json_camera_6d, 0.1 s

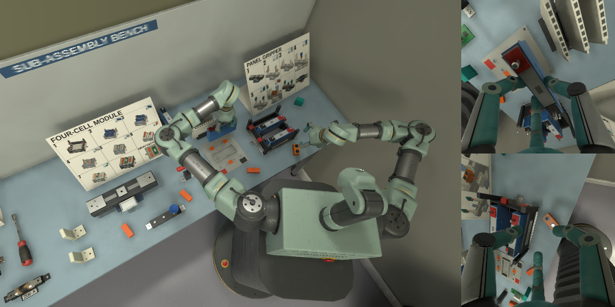R 354 -70 1219, -19 1 98, 18 98 2, 56, tips 0 -36 147, 31 18 146, -31 18 147. L -37 -133 1209, -11 40 91, -52 -80 30, 33, tips 0 19 149, 20 -18 145, -21 -17 145. Base. Camera 1218, 10 -40 -91
{"right": {"position": [0.354, -0.070, 1.219], "rotation": [0.964, -0.184, 0.193, 0.183, 0.983, 0.022], "gripper": 0.056, "thumb": [0.000, -0.036, 0.147], "index": [0.031, 0.018, 0.146], "middle": [-0.031, 0.018, 0.147]}, "left": {"position": [-0.037, -0.133, 1.209], "rotation": [-0.849, 0.440, -0.294, -0.518, -0.803, 0.295], "gripper": 0.033, "thumb": [0.000, 0.019, 0.149], "index": [0.020, -0.018, 0.145], "middle": [-0.021, -0.017, 0.145]}, "base": [0.000, 0.000, 0.000]}

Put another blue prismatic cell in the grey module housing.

{"right": {"position": [0.354, -0.069, 1.219], "rotation": [0.964, -0.184, 0.193, 0.183, 0.983, 0.023], "gripper": 0.056, "thumb": [0.000, -0.036, 0.147], "index": [0.031, 0.018, 0.146], "middle": [-0.032, 0.018, 0.147]}, "left": {"position": [-0.021, -0.152, 1.177], "rotation": [-0.849, 0.442, -0.290, -0.518, -0.803, 0.295], "gripper": 0.018, "thumb": [0.000, -0.009, 0.133], "index": [0.021, -0.001, 0.142], "middle": [-0.023, -0.001, 0.142]}, "base": [0.000, 0.000, 0.000]}
